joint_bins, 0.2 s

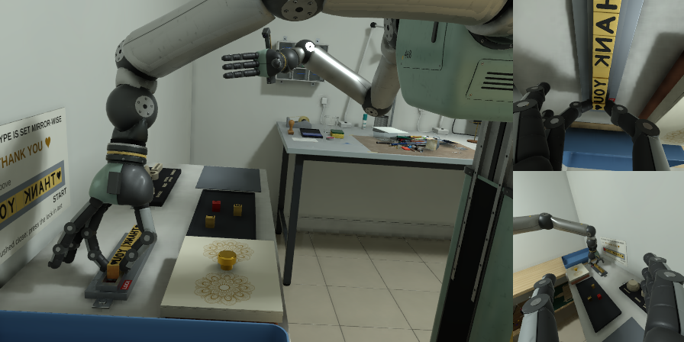R joints -15 48 40 120 -64 36 151, 454 -292 1124, 47 88 -7, 87 -47 -12, 126, tips 0 -75 145, 23 74 147, 0 74 147, -23 74 147. L joints 92 13 -123 57 -76 3 134, 651 256 840, 4 34 -94, -100 3 -3, 13, tips 0 17 144, 23 -77 145, 0 -14 146, -23 -77 145. Torso joints 738. Base. Camera 474 819 1152, -5 -96 -27, -100 3 7

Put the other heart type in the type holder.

128 128 128 128 128 128 128 255 128 128 128 128 128 128 128 128 128 128 128 128 127 127 128 126 128 128 128 1 128 128 128 128 128 128 128 128 128 128 128 128 128 128 128 128
